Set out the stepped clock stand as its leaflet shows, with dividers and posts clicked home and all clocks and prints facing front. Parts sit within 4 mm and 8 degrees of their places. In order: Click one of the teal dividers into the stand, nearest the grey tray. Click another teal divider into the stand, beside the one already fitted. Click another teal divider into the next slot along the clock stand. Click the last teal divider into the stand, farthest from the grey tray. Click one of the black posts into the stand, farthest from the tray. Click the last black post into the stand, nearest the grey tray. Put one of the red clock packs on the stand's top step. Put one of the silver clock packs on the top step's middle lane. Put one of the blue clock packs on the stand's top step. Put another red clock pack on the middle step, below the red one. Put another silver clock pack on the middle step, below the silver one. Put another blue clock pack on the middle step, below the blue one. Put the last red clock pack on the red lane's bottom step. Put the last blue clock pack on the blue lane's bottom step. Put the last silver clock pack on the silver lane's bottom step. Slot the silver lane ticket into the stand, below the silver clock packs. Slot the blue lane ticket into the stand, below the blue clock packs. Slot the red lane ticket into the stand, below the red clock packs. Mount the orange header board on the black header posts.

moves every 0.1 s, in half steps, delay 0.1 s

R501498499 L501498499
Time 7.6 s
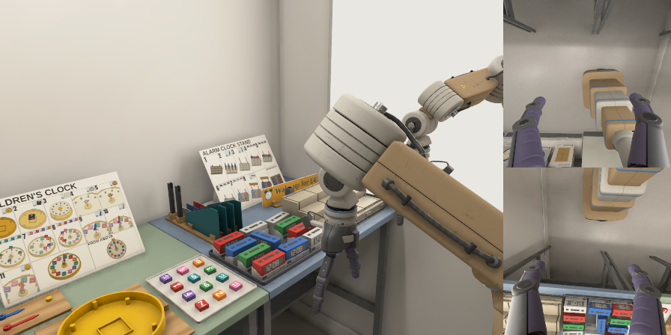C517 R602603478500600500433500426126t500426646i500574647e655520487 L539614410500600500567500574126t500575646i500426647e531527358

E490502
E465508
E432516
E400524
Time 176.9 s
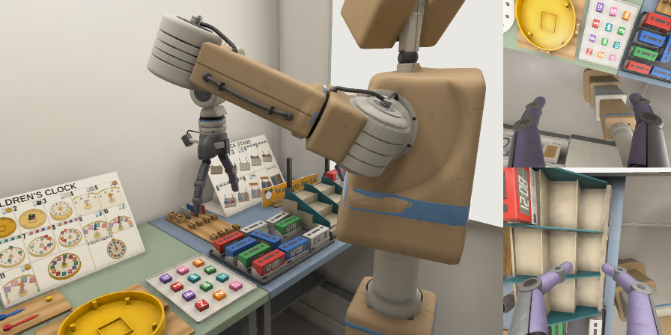C517 R588620584507598518570508429045t500469646i500530646e630531573 L478577446500600499549500587126t500575646i500426647e476499393

R462528401489500503500e434496514
R452528407489498503500e420498514
R444528415489498503500
R434528421491500504500
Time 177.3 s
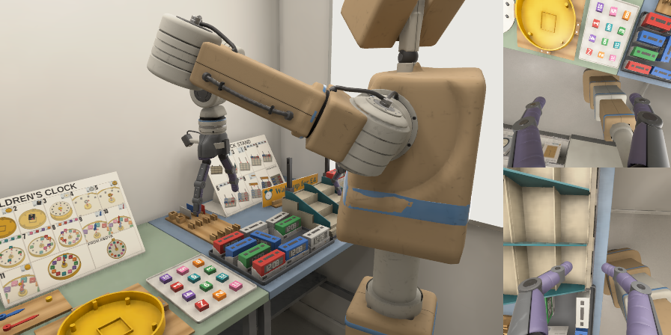C517 R581626567506599512571505429045t500469646i500530646e618530576 L478577446500600499549500587126t500575646i500426647e476499393

R431528426491500504500
R425526431490500506500
R424524437490500506500
R431522447491498504500e425516480
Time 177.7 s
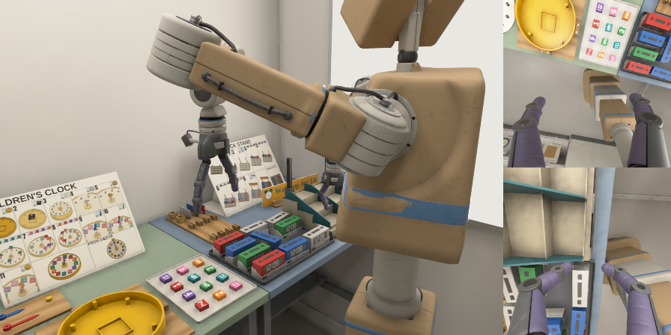C517 R565633551503600506571502429045t500469646i500530646e597533575 L478577446500600499549500587126t500575646i500426647e476499393

R440518453493498504500e435514479
R455512466495500505500e455512482
R469508475
R485502488
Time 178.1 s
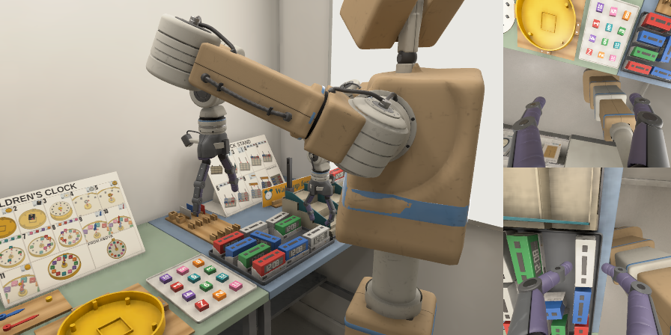C517 R551638541501600500571500429045t500469646i500530646e582537570 L478577445500600499549500587126t500575646i500426647e476499393

R495498495
hold
hold
hold
hold
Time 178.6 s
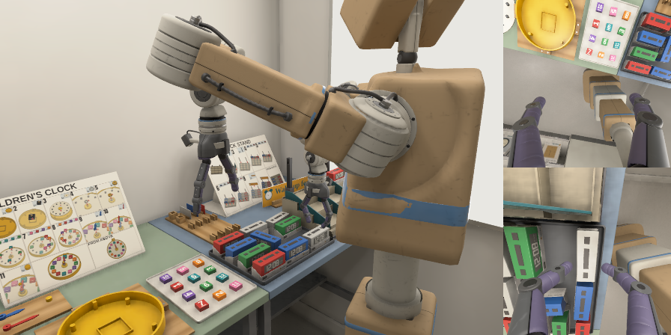C517 R549638540500600500571500430045t500469646i500530646e581537570 L478577446500600500549500587126t500575646i500426647e476499393

hold
hold
hold
R502498501
R501498502
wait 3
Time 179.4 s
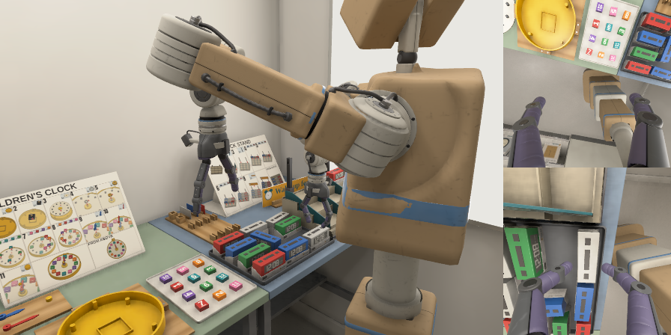C517 R549638540500600500571500430045t500469646i500530646e581537570 L478577446500600500549500587126t500575646i500426647e476499393

R501510498
R502522499
R503522497
R501518498
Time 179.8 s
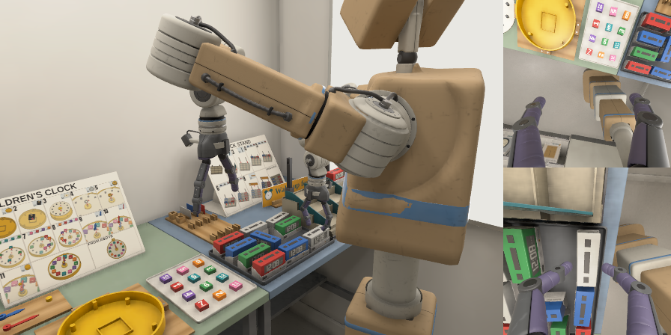C517 R550642540500600500571500429045t500469646i500530646e581539570 L478577446500600500549500587126t500575646i500426647e476499393

R501518498
R501518498
R503516497
R503514497
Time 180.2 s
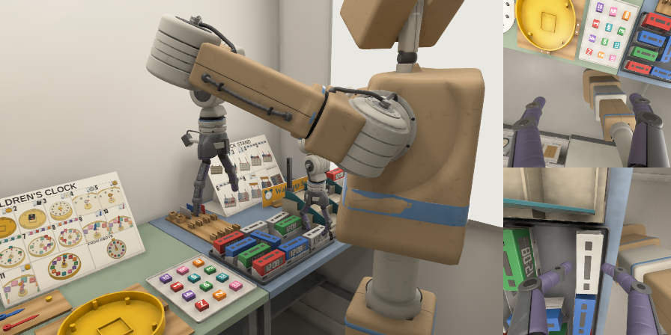C517 R549646540500600500571500430045t500469646i500530646e580542569 L478577446500600500549500587126t500575646i500426647e476499393

hold
R502500499
R502498499
hold
Rt500505500i500495500
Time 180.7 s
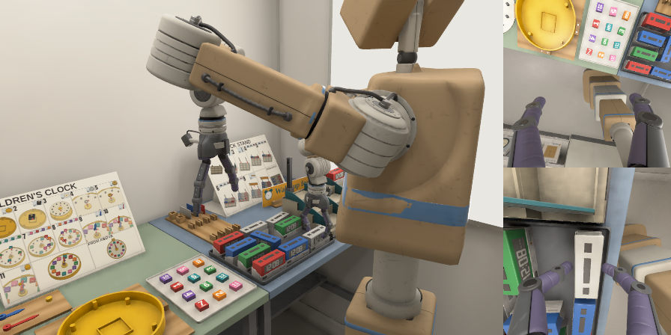C517 R550648540500600500571500430045t500469646i500530646e580544569 L478577446500600500549500587126t500575646i500426647e476499393

hold
Rt500505500
Rt500505500i500495500
Rt500503499i500496499
Rt500507498i500489497
Rt500511496i500483494
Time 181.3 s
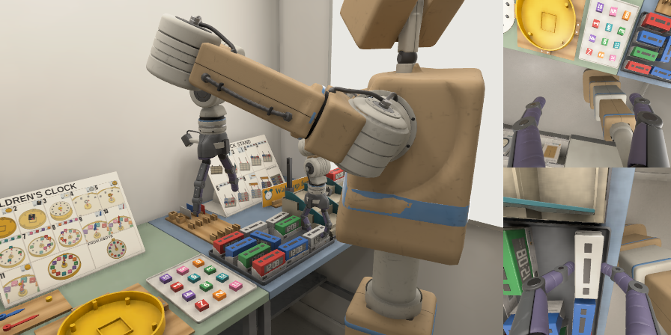C517 R550648540500600500571500429035t500475646i500526646e580544569 L478577446500600500549500587126t500575646i500426647e476499393

Rt500512496i500482494
Rt500512496i500482494
Ri500482495
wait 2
R501484498
R501468498
R501448498
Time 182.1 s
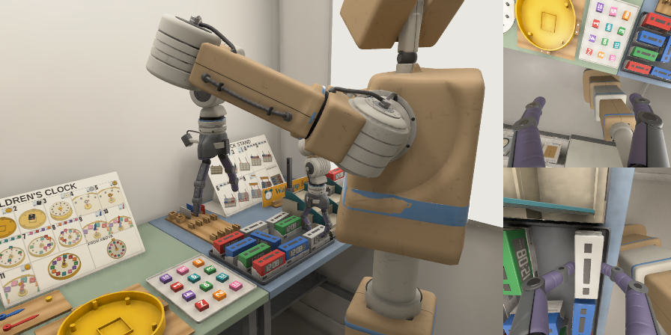C517 R550646540500600500571500430034t500475645i500525646e581542569 L478577446500600499549500587126t500575646i500426647e476499393

R501432496
R501412496498500499500
R504398499e514432508 Le499502504
R527404509
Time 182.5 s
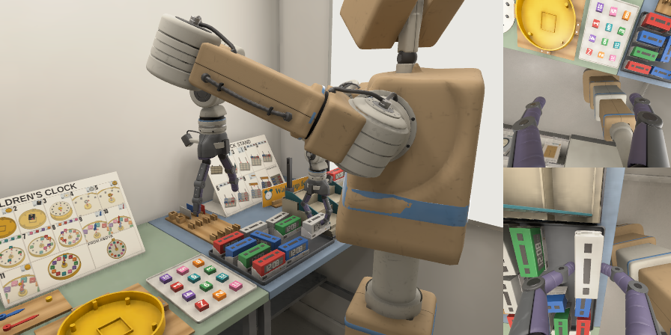C517 R550630540499600499571500430034t500475645i500525646e584531571 L478577446500600499549500587126t500575646i500426647e476499393

R551420520
R573448536
R586474551
R582488567
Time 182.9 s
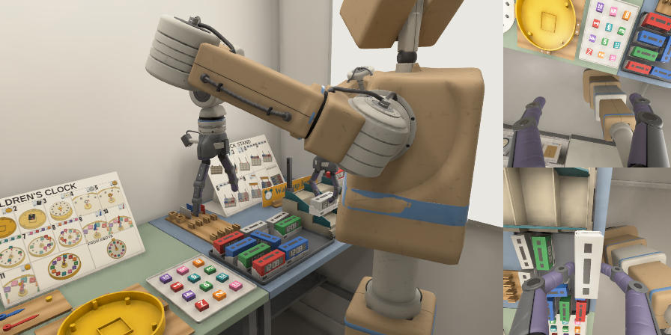C517 R559617545499600500571500430034t500475645i500525646e597524575 L478577445500600500549500587126t500575646i500426647e476499393

R570490578
R549490589501502498500
R532490599
R515490601
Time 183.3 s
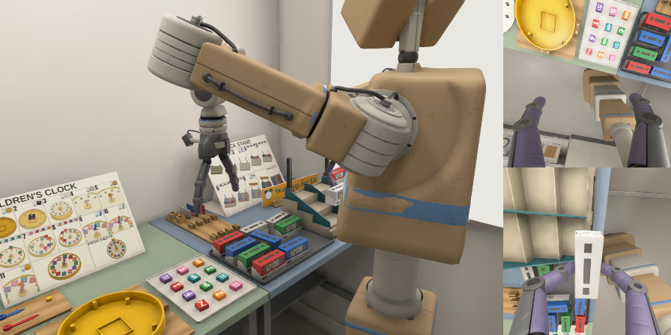C517 R574615562500600499571499429034t500475645i500525646e622527575 L478577446500600500549500587126t500575646i500426647e476499393

R502490604
R489490605e470488504
R480492606e447484507
R475492603e432486507
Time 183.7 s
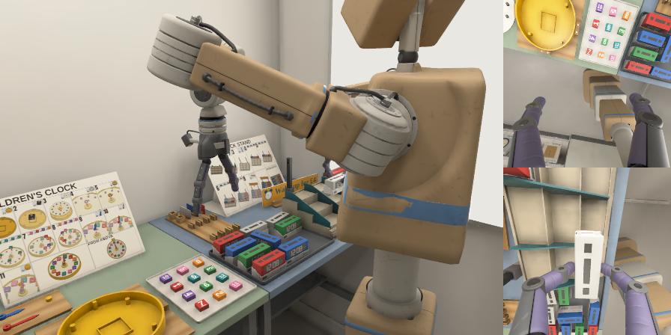C517 R574614588500600498570498429034t500475645i500525646e620526575 L478577446500600500549500587126t500575646i500426647e476499393

R470490598
R470490589
R473494578
R478494558
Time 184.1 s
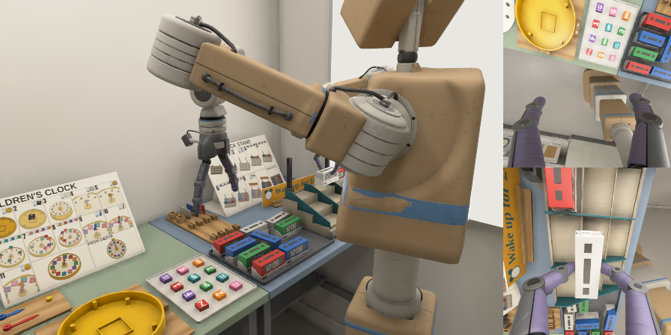C517 R569613609500600498570498429034t500475645i500525646e604525576 L478577446500600500549500587126t500575646i500426647e476499393

R484494539
R491494518
hold
hold
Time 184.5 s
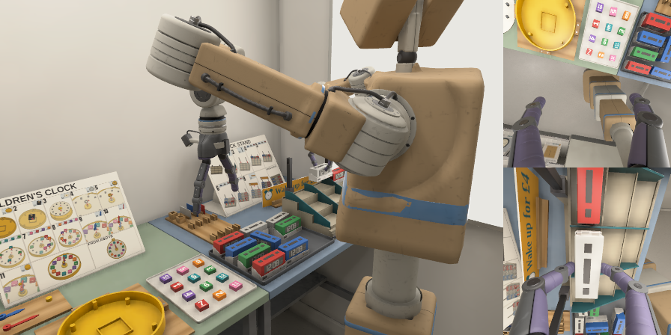C517 R566612617500600499570499429034t500475645i500525646e596526574 L478577446500600499549500587126t500575646i500426647e476499393

hold
hold
hold
R500496494500502500500
R502496494
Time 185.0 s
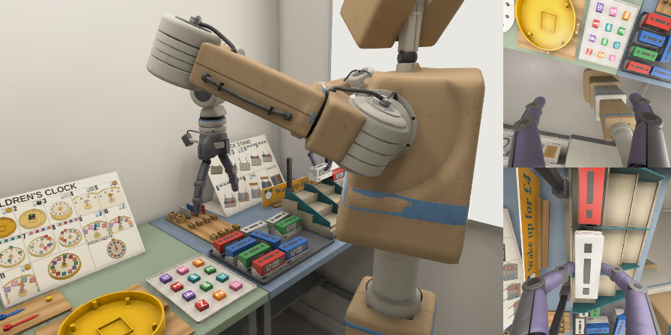C517 R566612617500600499570499429034t500475645i500525646e596526574 L478577446500600499549500587126t500575646i500426647e476499393

hold
hold
hold
hold
R502494492
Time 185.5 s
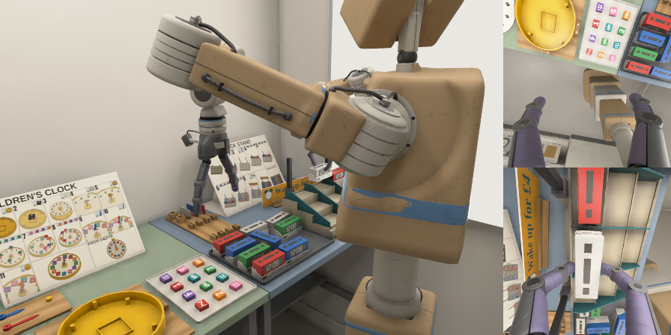C517 R566613617500600499570499428034t500475645i500525646e596526574 L478577446500600499549500587126t500575646i500426647e476499393

hold
hold
hold
R502514494501498498500
R501530496
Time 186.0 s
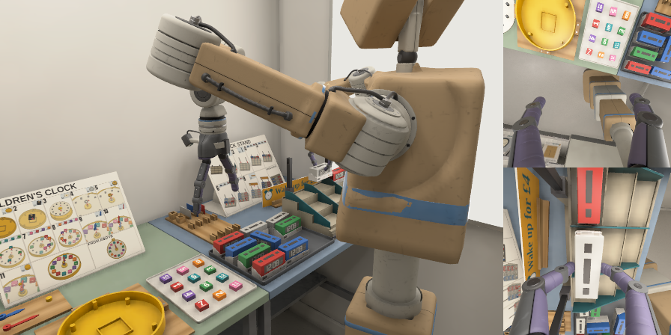C517 R566613617500600499570499428034t500475645i500525646e595527574 L478577446500600499549500587126t500575646i500426647e476499393

R501536496501500498500
R501532496
R502524494
R502514494
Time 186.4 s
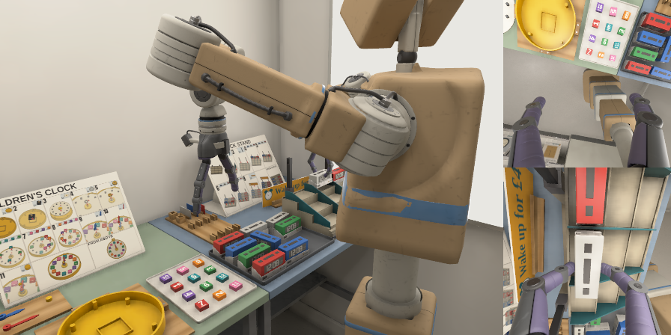C517 R566621617502600499570498429034t500475645i500525646e593531574 L478577446500600499549500587126t500575646i500426647e476499393

R502510494
R502508494
hold
R503498497
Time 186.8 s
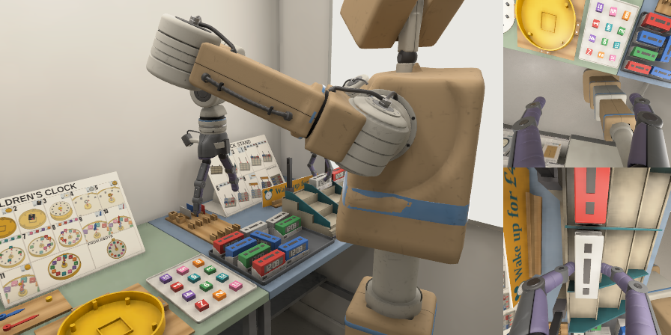C517 R566624617502600499570498429034t500475645i500525646e592533574 L478577446500600500549500587126t500575646i500426647e476499393

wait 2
Rt500509498i500486496
R502496494t500503499i500495499
Rt500499500i500501500
Rt500497500i500503500
hold
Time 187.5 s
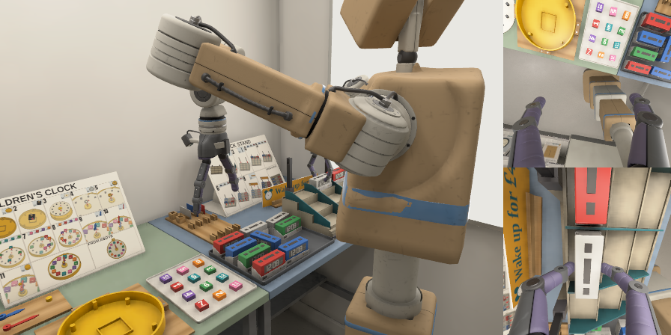C517 R566624617501600499570498429039t500473646i500528647e592533574 L478577446500600499549500587126t500575646i500426647e476499393

hold
hold
Rt500499500i500501500
Rt500498500
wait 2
R502478494t500499500i500501500
R502458492
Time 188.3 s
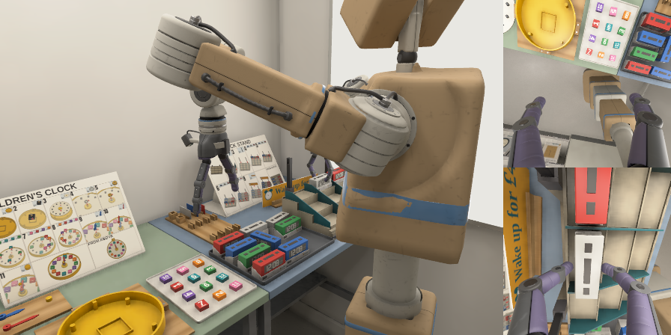C517 R566624617502600499570498429043t500470646i500529646e592533574 L478577446500600499549500587126t500575646i500426647e476499393

R502440484i500501500
R502438469
R500464436496500501500
R496498404495500505500
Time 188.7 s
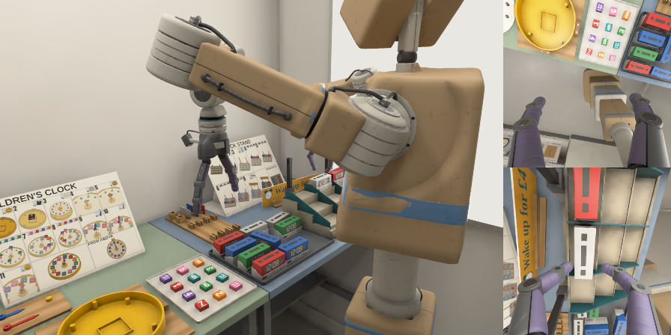C517 R566613613501600499570499429044t500470646i500530646e598526575 L478577446500600499549500587126t500575646i500426647e476499393

R495514391495502505500
R493520391495502505500e537508499
R488524389493502504500
R483524392492502506500
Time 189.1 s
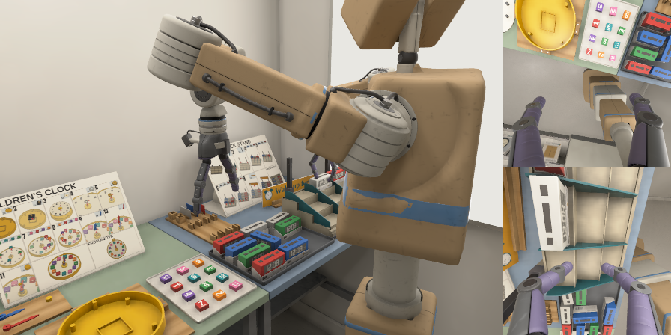C517 R563617588497600496570499428044t500470646i500530646e613527576 L478577446500600499549500587126t500575646i500426647e476500393

R479524391492502506500
R476526394492500506500
R467526396492500506500
R460526399492502506500
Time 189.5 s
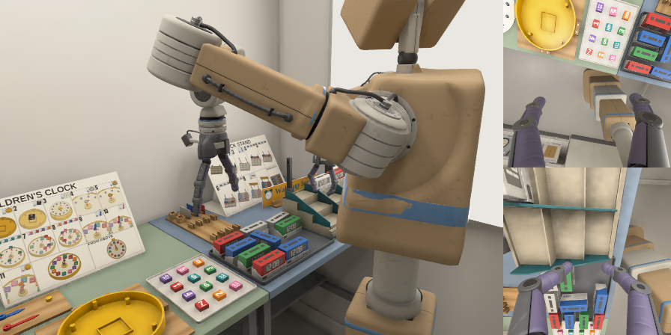C517 R558623566493599492569499428044t500470646i500530646e611530576 L478577446500600499549500587126t500575646i500426647e476500393

R454526401492502508500e442514499
R450528406494502509500
R445528409494502507500
R443526409492502506500
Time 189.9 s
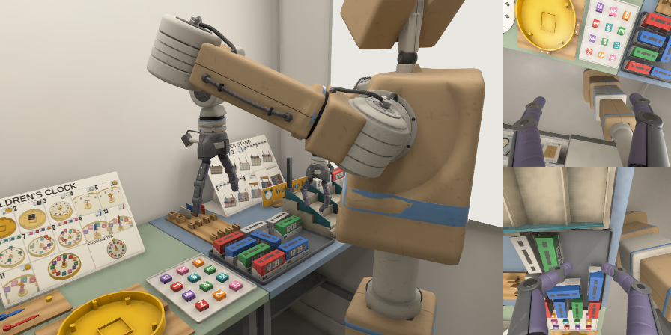C517 R546629546488599488568499427044t500470646i500530646e597534575 L478577446500600499549500587126t500575646i500426647e476500393

R443526411494500509500
R444526415494500509500
R450522421494502507500
R460518434496502507500e445520473
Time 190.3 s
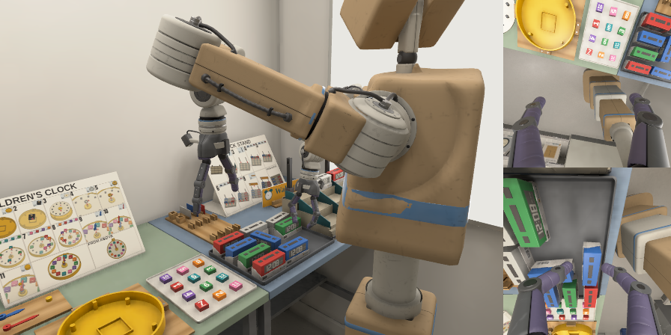C517 R534635527483597484567499426044t500470646i500530646e582541570 L478577446500600499549500587126t500575646i500426647e476499393

R468514448e460516479
R478508465497500503500e472514482
R491504481
hold
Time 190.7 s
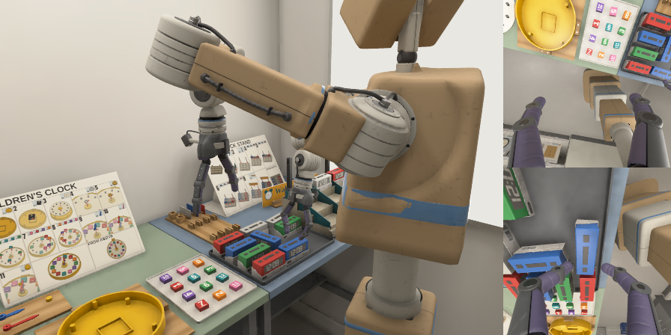C517 R528638520481597482567499426044t500470646i500530646e576544566 L478577445500600500549500587126t500575646i500426647e476499393

hold
hold
hold
hold
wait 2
